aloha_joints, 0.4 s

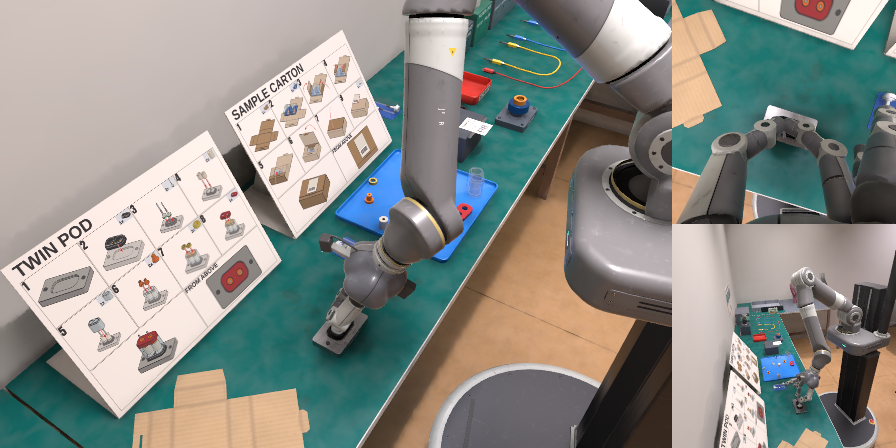R joints 11 49 37 138 62 -51 63, 491 142 79, 47 -1 -88, 0 -100 1, 0, tips 0 -10 176, 30 118 163, 0 6 178, -30 113 166. Torso joints 817. Camera 289 750 880, 23 -69 -68, -95 -31 -1
[0.195, 0.852, 0.644, 2.407, 1.078, -0.885, 1.107, 0.00, 0.000, -0.010, 0.176, 0.030, 0.118, 0.163, 0.000, 0.006, 0.178, -0.030, 0.113, 0.166, 0.817]

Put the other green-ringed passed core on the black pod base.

[0.200, 0.879, 0.645, 2.423, 1.025, -0.950, 1.184, 0.00, 0.000, -0.009, 0.175, 0.030, 0.114, 0.165, 0.000, 0.004, 0.176, -0.030, 0.113, 0.165, 0.817]
